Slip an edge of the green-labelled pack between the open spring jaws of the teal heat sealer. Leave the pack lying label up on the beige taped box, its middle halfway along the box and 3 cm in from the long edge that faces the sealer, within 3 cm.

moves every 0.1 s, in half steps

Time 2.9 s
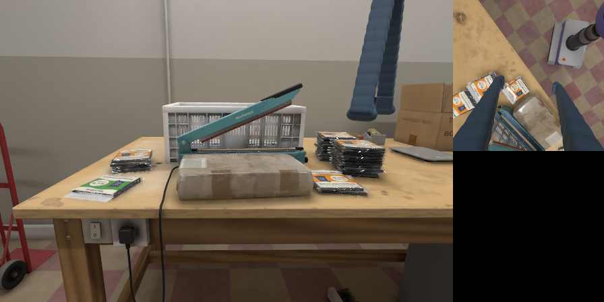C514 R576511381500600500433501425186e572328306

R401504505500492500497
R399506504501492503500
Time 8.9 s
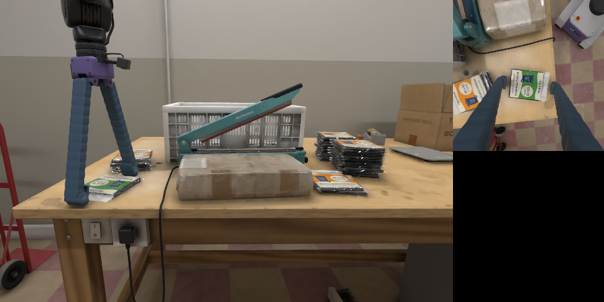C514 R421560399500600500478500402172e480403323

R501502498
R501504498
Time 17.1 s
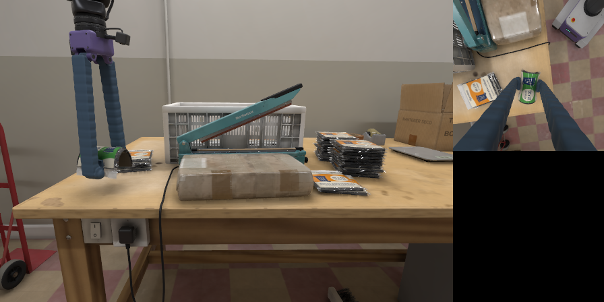C514 R422545399500600500473500404061e483392321

R556422503500528500500
R575438504498532499500
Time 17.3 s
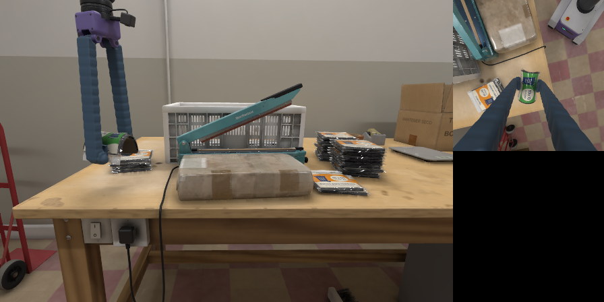C514 R428536399499600501463501407061e487382320

R591462504496536498500
R597480505498536499500
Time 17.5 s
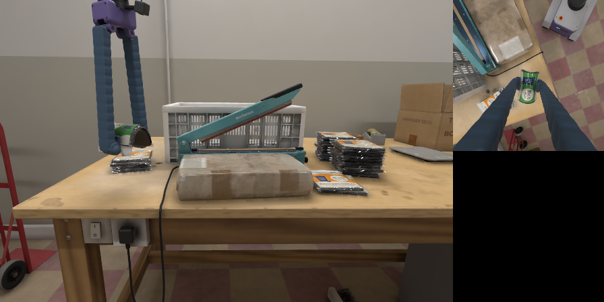C514 R438532400499600501451500413061e493375320

R599492504499536497500
R601496505499536497500
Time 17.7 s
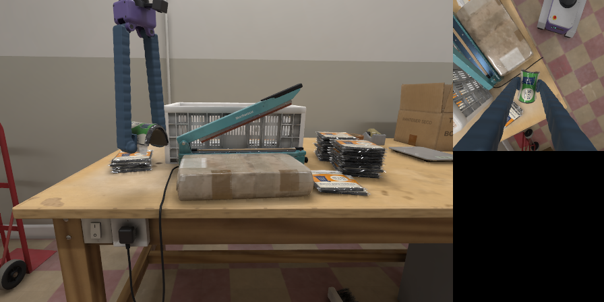C514 R449531400499600501439500421061e499370321

R598498507499534497500
R600500508499534497504
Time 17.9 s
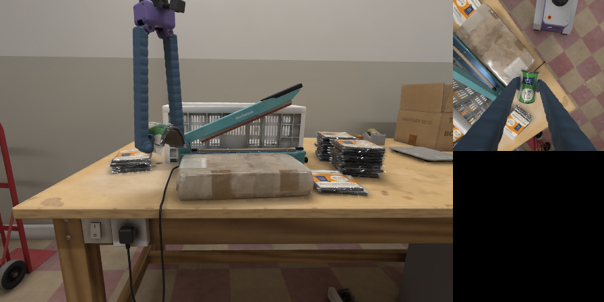C514 R459532401499600501429500429061e505366322

R600500508499536497500
R599502510499536497504
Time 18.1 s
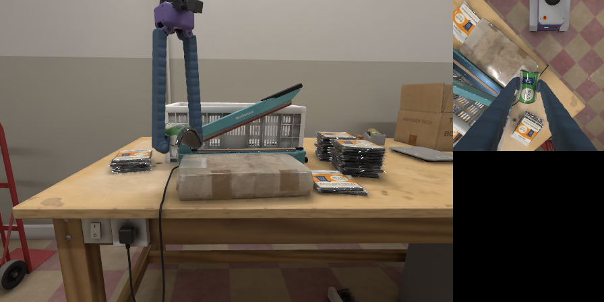C514 R470532402499600501420500440066e511363323

R598502512499536497500
R599504510499536497503
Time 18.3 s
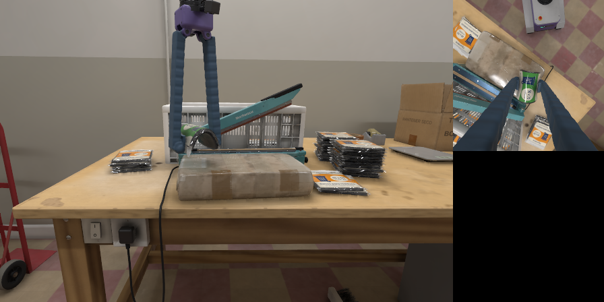C514 R481533404499600500412499452071e517361325

R599504510499534497500
R593502512499534497503
